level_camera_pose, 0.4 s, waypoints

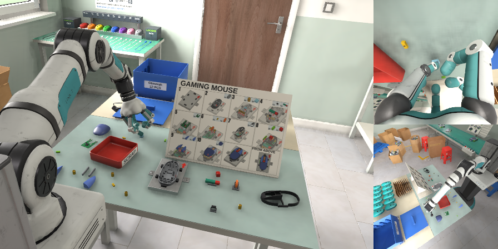R -147 639 1019, 33 92 -18, 94 -31 16, 20, tips 0 0 146, 25 -8 108, 16 22 109, -16 22 109, -26 -9 108. Base. Camera 659, 3 50 87, 100 -7 0
R463660505533592482594469516020t500500500i500500500m500500500r500500500l500500500 B500500500

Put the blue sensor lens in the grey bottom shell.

R463660505533592482594469516024t500494504i500500501m501500500l500500501
